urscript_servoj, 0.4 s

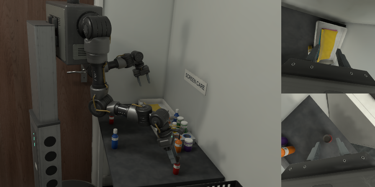R joints 3 -7 54 101 7 -73 -17, 340 -563 86, 29 -31 -91, -71 -70 0, 51. L joints 25 -6 -8 86 5 -91 76, 621 154 199, 33 -10 -94, 89 -29 35, 55. Torso joints 917. Base. Camera -414 -1382 797, 51 78 -34, 85 -52 7
servoj([0.0487, -0.1171, 0.9500, 1.7704, 0.1203, -1.2678, -0.3022]) # right
rq_move(138) # right
servoj([0.4283, -0.1121, -0.1320, 1.4953, 0.0933, -1.5846, 1.3271]) # left
rq_move(127) # left
set_torso([0.917])
set_base([0.000, 0.000, 0.0000])

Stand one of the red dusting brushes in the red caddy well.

servoj([0.0735, -0.1015, 0.9756, 1.6689, 0.0950, -1.1928, -0.3011]) # right
set_base([0.000, 0.000, 0.0003])
